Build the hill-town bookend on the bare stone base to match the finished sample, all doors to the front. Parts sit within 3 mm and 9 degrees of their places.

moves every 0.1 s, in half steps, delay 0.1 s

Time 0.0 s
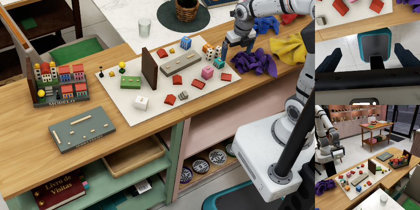C550 R590802573500600500591500540110e634690509

hold
B500500502
B499500508
B498500518
B497500531
R499500499 B495500542
B494500554
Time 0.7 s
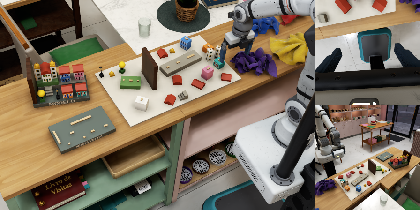C550 R586802569500600500589500545110e633690507

B494501564
R499500499 B493501575
B492501585
B492501595
R501498499 B491502604
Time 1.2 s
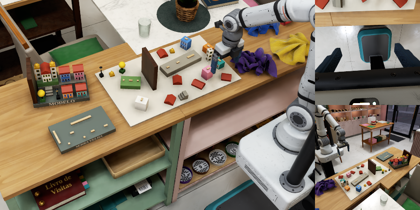C550 R574802552500600500580500560110e631690501

R499500499 B491502610
R500500500500498500500 B490502615
R501498499 B491504620
B490503622
B488501623
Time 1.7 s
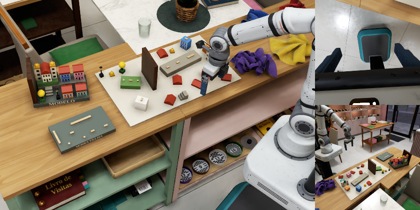C550 R559802523500600500558500582110e630690491

B490505619
B492507615
B489503611
B490504610
B495509601
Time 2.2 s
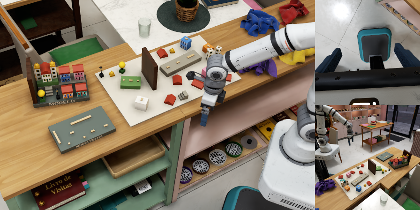C550 R557801489499600500529501596110e632690480

B494505591
R503500506 B492502581
B495505576
B495506572
B494503562
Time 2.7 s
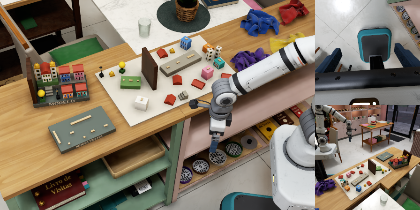C550 R556802462500600500507500600110e634690472

R508496511499502501500 B495504554
B497507542
B497505532
R501498504
R503496506 B503506513
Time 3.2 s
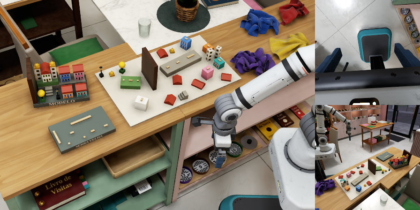C550 R560801453499600500498500600110e636690469

R496502499 B511506508
B521505500
R499500504 B531504492
B538503487
B542502485
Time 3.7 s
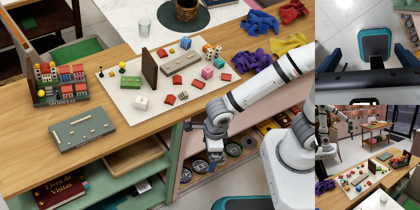C550 R547802448499600500494500600110e622690467

R500500500 B545502485
B546501485
B544501485
B540500485
B534500485
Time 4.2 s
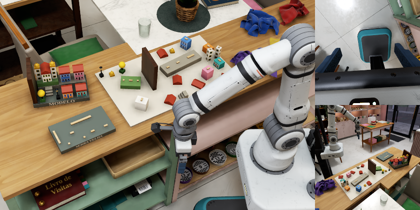C550 R524802446500600500494500600110e599690465

B526500485
B517500485
hold
B502499482
B502499478
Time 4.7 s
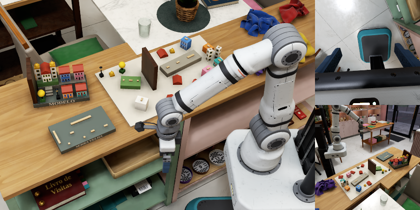C550 R516802447500600500495500600110e591690465

B503498469
R496502501 B504499458
B506498447
B507498437
B509497424
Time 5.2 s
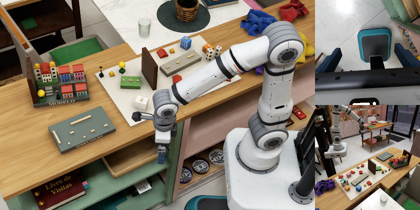C550 R511802458499600500506500600110e587690468

R500500503 B510497412
B512496402
B513496397
B511497390
R504498496500502500500 B512494387
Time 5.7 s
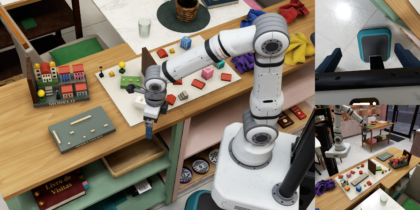C550 R506802486500600500531500595110e582690476

B515490390
B513493392
B511493390
B516486407
B515488419
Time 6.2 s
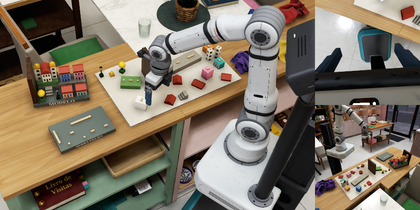C550 R511802527499600500563500578110e579690491

B509493425
B511487434
R501502510 B509484442
B505487443
B504485445
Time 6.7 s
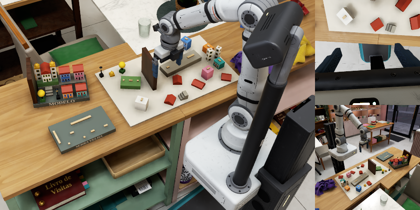C550 R520802551500600500580501560110e577690499

R500500500 B504481457
R501504510500498500500 B502482460
B501482465
B501480480
R501500504 B499480488
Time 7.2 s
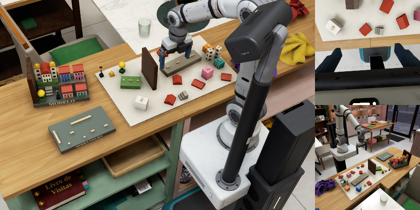C550 R527802562500600500586500551110e578690504

hold
R500498494
hold
hold
hold
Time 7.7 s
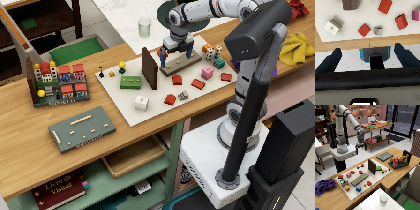C550 R527802562500600500586500551110e578690503

hold
hold
hold
hold
hold
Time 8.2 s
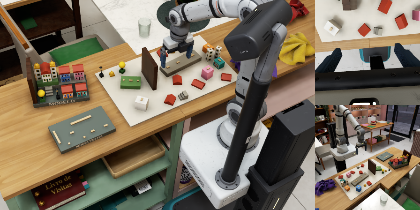C550 R528802561500600500586500551110e578690503

R503496500500510500460 B500500500
R506496500500522500460
R510508502500538500460
R513524502500548500460
R514538503500556500460
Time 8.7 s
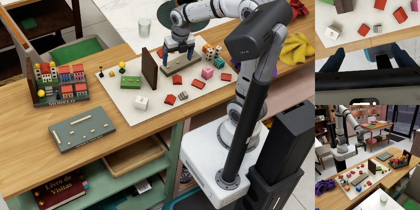C550 R529804562500600500596500528087e578690504

R516544502500558500460
R516548502500558500467
R516550502500558500500
R516552502500558500500
R516552502500558500500
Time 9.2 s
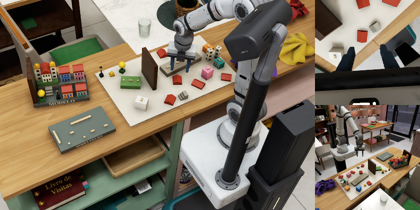C550 R533817562500600500597500474045e574692510

R516552502500558500500
R514552500500558500500
R514554500500556500500
R516556502500556500500
R516558502500556500500
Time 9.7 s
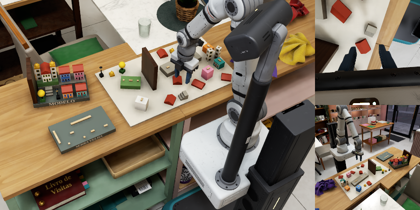C550 R538831563500600500570500429045e568695520

R514558500500554500500
R513558502500550500500
R511554503501542499500
R507546501501528499500
R504534499500516500500
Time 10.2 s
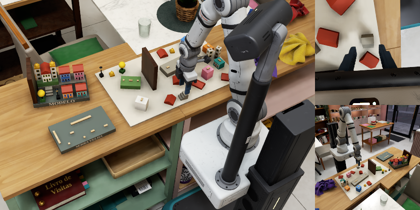C550 R541846563500600500535500406045e561702532

R501518499
hold
hold
R500498500
R500500500
R500510500501494501500
